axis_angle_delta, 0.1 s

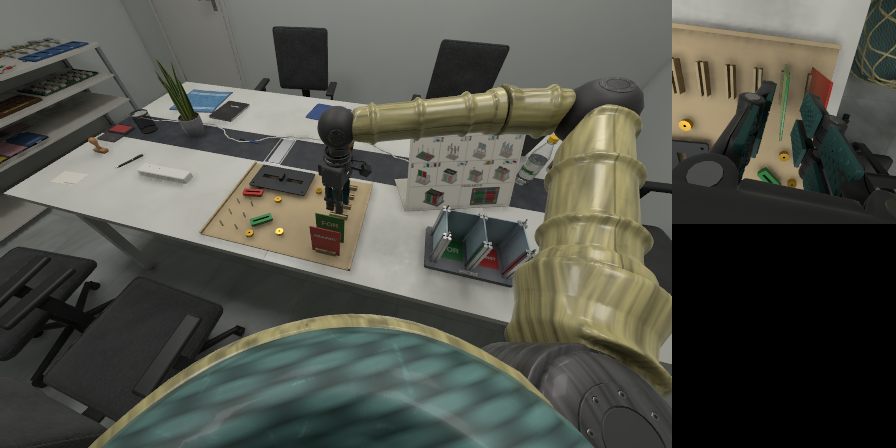R 599 -151 201, -1 -1 -100, -76 65 0, 28. Base. Head -15 51. Camera 124 -20 710, 61 -16 -78, -26 -97 0

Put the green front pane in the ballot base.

position: 0.5 1.5 -0.7; rotation: 0.08 -0.02 1.00 6.0
base: 0.0 0.0 0.0
head: 0.1 0.0
